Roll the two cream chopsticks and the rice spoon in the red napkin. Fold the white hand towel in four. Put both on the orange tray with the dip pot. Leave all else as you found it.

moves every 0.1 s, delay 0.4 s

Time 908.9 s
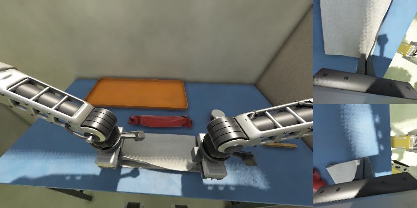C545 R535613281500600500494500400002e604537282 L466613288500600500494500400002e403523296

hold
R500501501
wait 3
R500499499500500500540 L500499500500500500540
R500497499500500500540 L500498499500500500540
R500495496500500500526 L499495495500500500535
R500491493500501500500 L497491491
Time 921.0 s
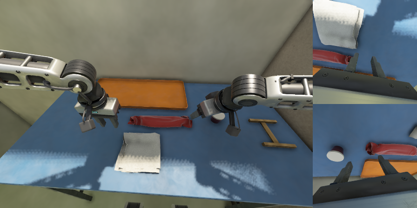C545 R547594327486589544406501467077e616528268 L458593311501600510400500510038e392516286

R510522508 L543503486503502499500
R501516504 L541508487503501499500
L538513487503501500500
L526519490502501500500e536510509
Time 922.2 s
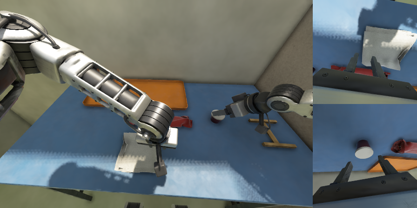C545 R570600335474581552410500456077e624533251 L499604297503598521401500515038e435521307

L500524501
L499523500
L499516500
L500509500
hold
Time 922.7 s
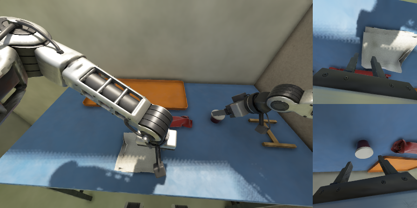C545 R570600335474581552410500456077e624532251 L499608297503598521401500515038e436524307

hold
hold
L500502500500501500462
L500502500500503500500
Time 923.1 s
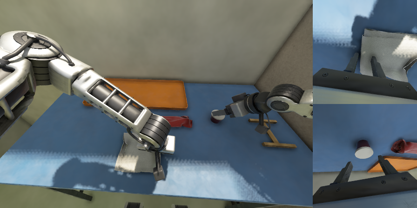C545 R570600336474581552410500456077e624533251 L499615297503598521401500515038e437528308

L500502500500503500500
L500502500500502500500
L499502500500499500500
L499502500500496499500
hold
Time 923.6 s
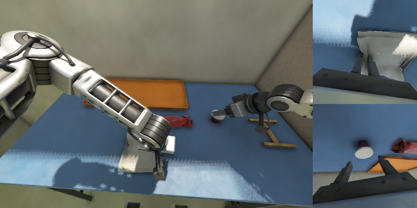C545 R570600336474581552410500456077e624533251 L499615297503598521402499518003e437528308

hold
hold
L499497501
L497491501
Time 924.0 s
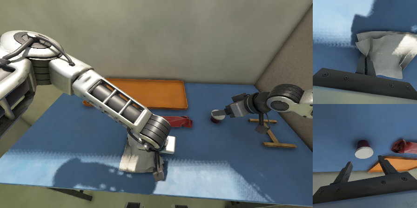C545 R570600335474581552410500456077e624533251 L499615297503598521401500515003e437528308

L492482501
L487475501
L483470502
L481469502
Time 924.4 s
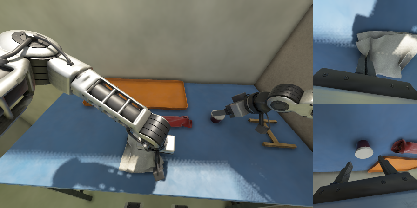C545 R570600335474581552410500456077e624532251 L499613297503598521401500515003e436527307

L483473501
L487479500
L493488500e491489495
Le499493498
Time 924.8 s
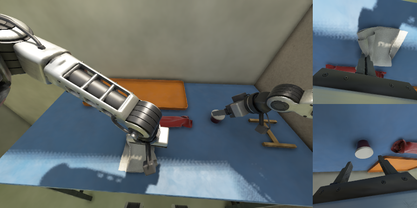C545 R570600335474581552410500456077e624532251 L493602298504598521401500515003e429521306

hold
hold
hold
hold
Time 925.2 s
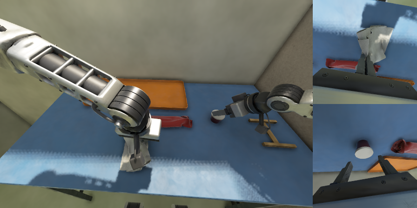C545 R570600335474581552410500456077e624532251 L488595298503598521401500515003e422513302

L492489501
L483477502
L475467502
L470461503
L465462506
L461468510
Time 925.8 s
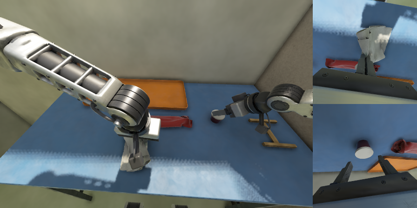C545 R570600335474581552410500456077e624532251 L485591298503598521401500515003e416510299

L458476516
L456484521
L456489526e470512469
L458493531500499501500e478511475
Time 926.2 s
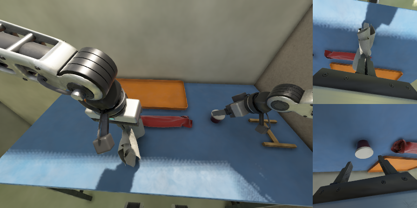C545 R570600335474581552410500456077e624532251 L472575301504598521401501515003e397506286

L463496537502497501500e486510484
L469498542504495500500e493508493
L473499546505495500500e498505500
L475499548506495500500e502504505
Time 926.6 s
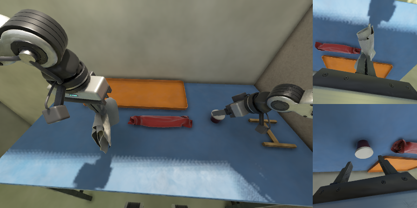C545 R570600335474581552410500456077e625532251 L455569309504598521401501515003e384510274

L476500549506494500500e505501508
L476500549506494500500
L476501549505495501500
L476501549505495500500
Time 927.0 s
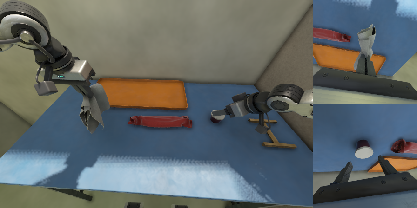C545 R570600335474581552410500456077e624533251 L439568329503597526400500508003e381514271

L477502548504496500500
L477504547
L477506547
L478507547
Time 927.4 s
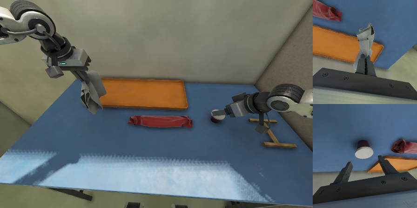C545 R570600335474581552410500456077e624532251 L428568351500594533400500500003e384515277

L483511546
L490517543
L508527531
L526536518
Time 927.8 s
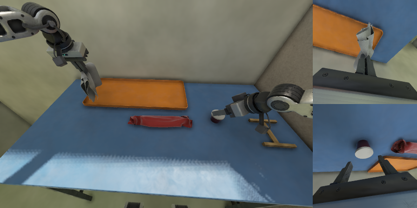C545 R570600335474581552410500456077e624532251 L417570372499594535400500497003e393517287

L536538508e518512511
L539538502501500500500
L539538499
L537537498
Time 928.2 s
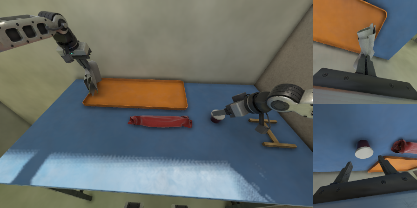C545 R570600335474581552410500456077e624532251 L414577386499594535400500497003e403523296

L532532498
L525527498
L519522499
L516519499
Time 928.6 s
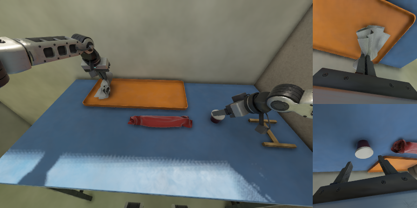C545 R570600335474581552410500456077e624532251 L432596388499593536400500497003e413530301

L513516499
L509513500
L504507500
L502503499
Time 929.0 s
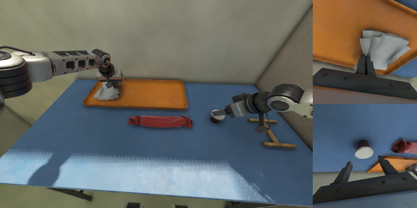C545 R570600335474581552410500456077e624532251 L442607387499593536400500497003e417535303

hold
hold
hold
hold
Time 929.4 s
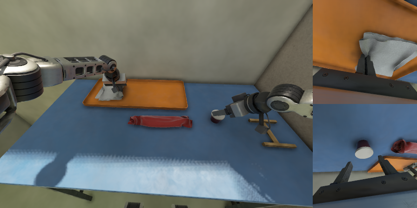C545 R570600335474581552410500456077e624532251 L446612387499593536400500497003e420538304

R500499500 L500499500500500500537
L500498500
R500502500 L503498500
R500507500 L507498500
R499512501 L510493499
R498515503501499500500 L509486498
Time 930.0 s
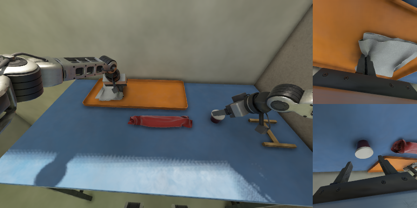C545 R570600335474581552410500456077e624532251 L446612387499593536400500498016e420537304

R497516505 L506479497
R497516506500500500500 L502475496
R497513506 L501477497
R498510504 L501482497
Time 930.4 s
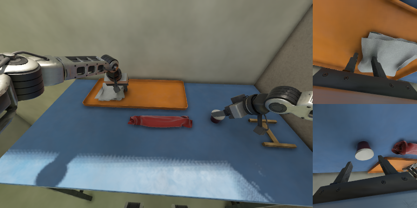C545 R570602336474581552410500456077e624533252 L449611387499593536400500498040e421536304

R498505502 L501491498
L500497500
hold
hold
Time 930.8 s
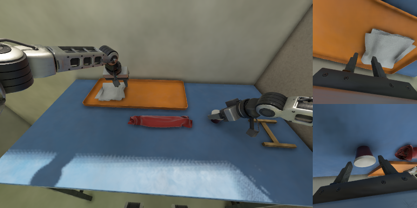C545 R569610338474581553411500455077e622536257 L450600385499593536400500497040e418529304

R500500500500500500496
hold
R500500500500500500496
hold
R500500500500500500496
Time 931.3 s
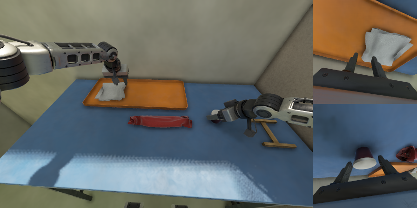C545 R568610339474581553411500455076e622536257 L450598385499593536400500497040e418529304

hold
R500500500500500500496
hold
R500500500500500500496
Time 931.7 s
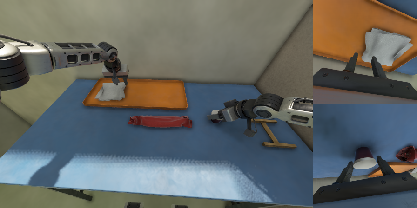C545 R568610339474581553411500455064e622536257 L450598385499593536400500497040e418529304

hold
R500500500500500500496
hold
hold
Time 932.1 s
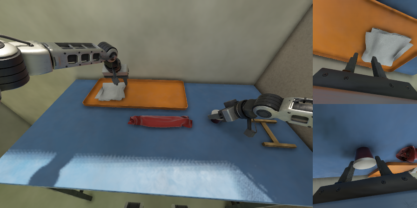C545 R568610339474581553411500455058e622536257 L450598385499593536400500497040e418529304

R500500500500500500496
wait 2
R500494501
R498486503e500493501
R490475510e497489508
R481470519
R473477527
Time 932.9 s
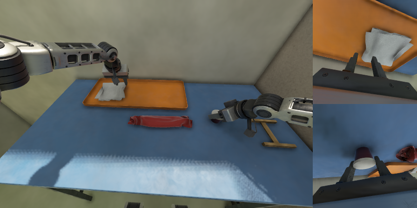C545 R568610339474581553411500455056e622536257 L450598385499593536400500497040e418529304

R467488532
R465495535
R465499535e469500538
R464500535e466500537
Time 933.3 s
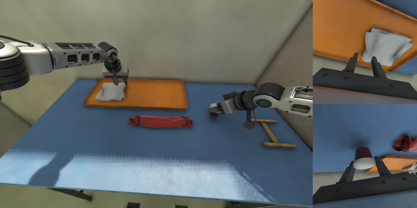C545 R564601343474581553411500455056e620532261 L450598385499593536400500497040e418529304

R464500535e464502534
R465500535e462504530
R465500535e459505528
R465500536
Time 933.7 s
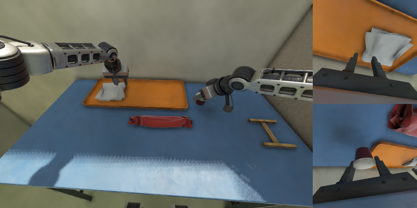C545 R549598358474581552411500455056e609532278 L450599385499593536400500497040e418529304

R465501536
R466505535
R468510533
R476519525
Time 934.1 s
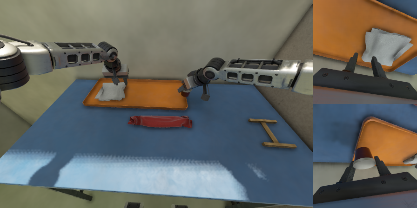C545 R531598376474581552411500455056e587534295 L450599385499593536400500497040e418529304

R485525516
R495522508
R500515502
hold
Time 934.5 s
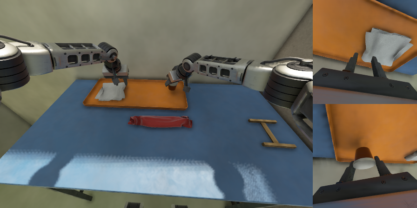C545 R516602391474581552411500455056e564542301 L450599385499593536400500497040e418529304

R500502500
hold
hold
R501500500500500500520 L500499500500500500536
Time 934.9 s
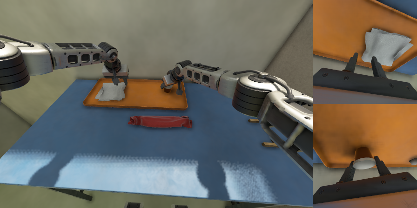C545 R514610393474581553411500455056e557547301 L450599385499593536400500497040e418529304

R501499500 L500498499500499500500
R502495498 L501499496499496499500
R503489493 L503501492498491498500
R508479485e534477500 L505501488498487498500
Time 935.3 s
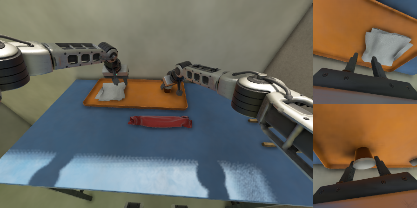C545 R514610394474581553411500455058e557548301 L450599385499593536400500497040e418529304

R511472478 L506499485498484498500
R512477474498496497500 L506498483498483498500e501490500
R510487475495491494500 L507499483497483498500
R508494478494488492500 L507500484497482497500
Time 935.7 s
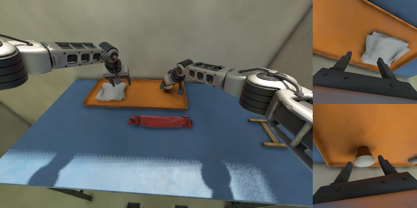C545 R516604390474581553411500455076e566542301 L452598381497594534401502485076e418528303

R507497479494486491500 L507500484497482497500
R507498478494485491500 L506499483497483497500
R508499478493486491500 L507499483497483498500
R509500478493486491500 L506499484497483498500
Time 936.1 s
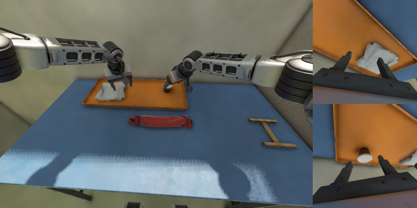C545 R520597380475585546416504446076e577534299 L455598374492595529409504459076e418524303

R509500478494486491500e505492498 L507500484497483497500
R509499477494486491500e506490497 L508499483498483497500
R509499477494486491500 L507499483498483498500
R509499478494486491500 L507499484497482498500
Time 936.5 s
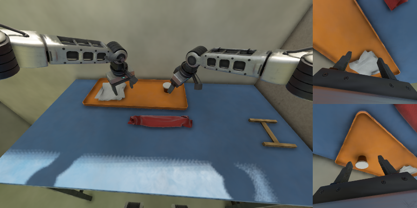C545 R523597371478592534429509430076e580532298 L457597368489597523421505439076e418523303

R509499478493486491500 L507500484497482497500
R510499478493486491500 L508499483497483497500
R510499478494486491500 L507499483497483497500
R509499478494486491500 L508500484497483497500
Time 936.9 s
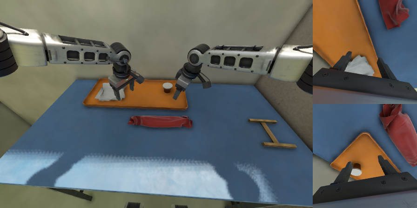C545 R528596360486597520450510414076e583528296 L461597359487598515443505418076e419521303

R509499479494486491500 L507500484497483498500
R509500479494486491500e499493500 L507500485497483498500
R509502479494487491500e498492500 L508501484498483497500
R510506474495490493500 L511505478498487498500
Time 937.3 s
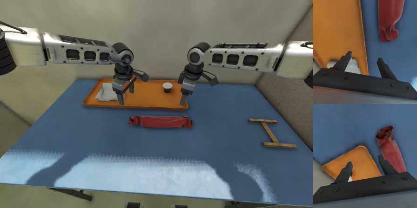C545 R531596351495599509468507405076e584527296 L463597353489599508464504407076e418520303

R511511469497493496500 L514509472498492499500e501498500
R511515470499497498500 L514513472e501498500
R508516475 L512513476500499500500
R503510486 L507509486
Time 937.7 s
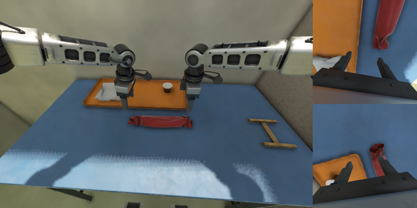C545 R535596341508600501489502401076e584524295 L467597345491600502489501401076e418520303

R501503496
hold
hold
R500507500 L500506498
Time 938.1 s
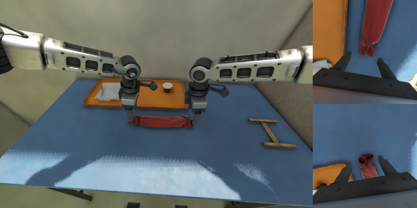C545 R539603329510599499493500400076e590524292 L472603334491600501494500400076e418520303

R500514500 L499513496
R500519499 L499519495
R500520499 L499521495
R500518500 L500519497
R500515500 L500515499
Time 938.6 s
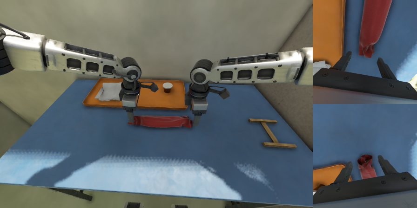C545 R539604329510599499493500400076e591525292 L473604334491600501494500400076e419521303

R500512500 L500512500
R500509500 L499509500
R500505500 L499505500
hold
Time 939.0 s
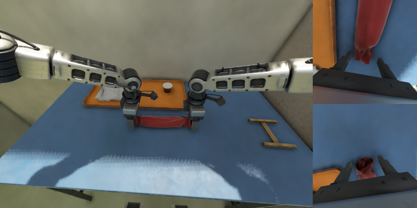C545 R539612329510599499493500400076e590530293 L472612332491600500494500400076e419525304

hold
R499501500500501500460 L501501500500501500460
R498501500500502500460 L502501500500502500460
R498501500500502500460 L502501500499502499460
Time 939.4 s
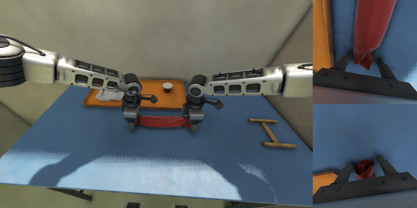C545 R539616329510599499493500400076e589532293 L472616332491600501494500400076e420527304

R498501500500501500490 L502501500499502500490
R497501501500499500490 L502501500500500500490
R497501500499497500490e497498502 L503501499500497500490
R498501500500498500490e496498502 L502501499500498500490
